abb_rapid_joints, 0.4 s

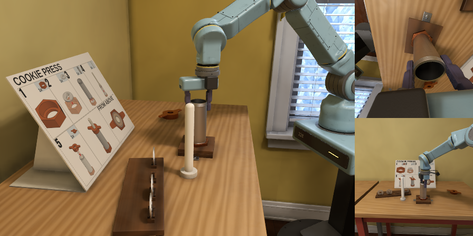R joints 1 39 19 81 -33 73 -91, 632 107 995, 0 0 -100, 100 2 0, 50. Torso joints 502. Base. Camera 918 922 1256, -23 -92 -33, -97 24 0
MoveAbsJ [0.6,39.1,18.5,81.0,-33.3,73.2,-91.3], vmax, fine, tool0;
g_MoveTo 49.7;
Set_torso [502.4];
Set_base [0.0,0.0,0.0];

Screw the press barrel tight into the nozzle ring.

MoveAbsJ [-8.4,39.8,6.7,77.7,-25.8,74.0,-46.0], vmax, fine, tool0;
g_MoveTo 40.5;
Set_base [0.1,0.1,0.0];
